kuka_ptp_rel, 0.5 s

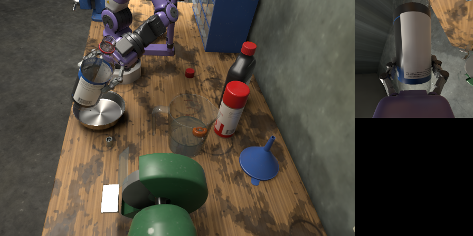R joints -50 7 140 77 23 35, 274 -44 192, 55 -74 -38, 61 67 -43, 68. Camera 801 68 621, -67 14 -73, 10 99 10

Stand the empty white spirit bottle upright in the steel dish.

PTP_REL {A1 -0.29, A2 -2.62, A3 0.44, A4 0.28, A5 8.34, A6 16.93}
GRIP(62.3)
